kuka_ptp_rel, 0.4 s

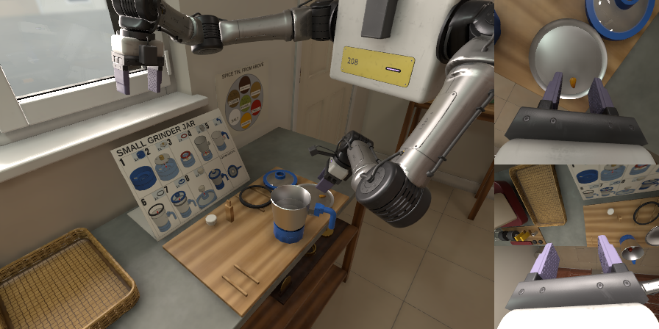R joints 82 32 -64 82 -108 102 117, 642 -210 460, 21 1 -98, -94 -29 -20, 66. L joints 50 6 -129 122 6 -81 -93, 156 -54 78, 29 -36 -89, -78 -63 0, 45. Torso joints 593. Base. Camera 776 465 645, -44 -72 -53, -84 54 -3

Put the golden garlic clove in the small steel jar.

R: PTP_REL {A1 -0.03, A2 0.01, A3 -0.02, A4 -0.03, A5 -0.04, A6 -0.05, A7 -0.04}
R: GRIP(65.4)
L: PTP_REL {A1 -3.16, A2 1.73, A3 0.24, A4 -5.88, A5 -2.57, A6 6.84, A7 -5.56}
L: GRIP(40.2)
